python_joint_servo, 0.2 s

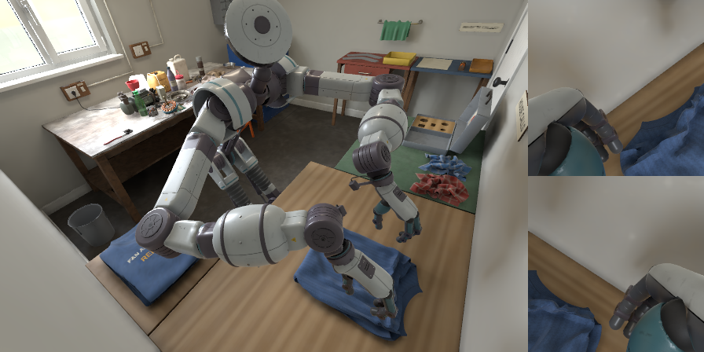R joints 74 64 -35 105 57 -72 29, 765 -435 141, 1 0 -100, 100 1 1, 47, tips 21 24 153, 30 92 155, 6 92 154. L joints 120 13 -94 95 53 -79 82, 760 -182 136, -1 0 -100, -100 9 1, 47, tips 21 -25 153, 30 -92 155, 6 -92 154. Torso joints 395. Base. Camera 779 -790 797, -50 59 -63, 80 60 -8
right.servo_j([1.298, 1.124, -0.615, 1.826, 0.995, -1.265, 0.505])
right.gripper.move(0.047)
right.move_thumb(0.021, 0.024, 0.153)
right.move_index(0.030, 0.092, 0.155)
right.move_middle(0.006, 0.092, 0.154)
left.servo_j([2.088, 0.222, -1.634, 1.660, 0.920, -1.386, 1.436])
left.gripper.move(0.047)
left.move_thumb(0.021, -0.025, 0.153)
left.move_index(0.030, -0.092, 0.155)
left.move_middle(0.006, -0.092, 0.154)
torso.move(0.395)
base.move(0.000, 0.000, 0.000)

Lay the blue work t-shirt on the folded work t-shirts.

right.servo_j([1.324, 1.079, -0.632, 1.793, 0.960, -1.296, 0.522])
right.gripper.move(0.051)
right.move_thumb(0.021, 0.022, 0.153)
right.move_index(0.030, 0.094, 0.155)
right.move_middle(0.006, 0.094, 0.154)
left.servo_j([2.077, 0.212, -1.630, 1.611, 0.930, -1.354, 1.389])
left.gripper.move(0.050)
left.move_thumb(0.021, -0.023, 0.153)
left.move_index(0.030, -0.094, 0.155)
left.move_middle(0.006, -0.094, 0.154)
